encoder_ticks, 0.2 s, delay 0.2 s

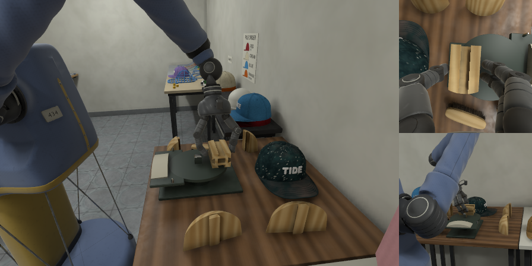R joints 131 7 -130 106 -73 25 -16, 732 -87 116, 9 -38 -92, -98 -18 -2, 70, tips 0 -47 176, 15 46 178, -15 45 178. Torso joints 487. Base. Camera 723 -714 469, -7 90 -42, 100 7 -3
3540,2131,568,3252,1219,2335,1861,70,0,-47,176,15,46,178,-15,45,178,487,0,0,2048

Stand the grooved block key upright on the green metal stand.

3549,1980,498,3212,1178,2371,1874,71,0,-47,176,15,46,178,-15,46,178,487,0,0,2048
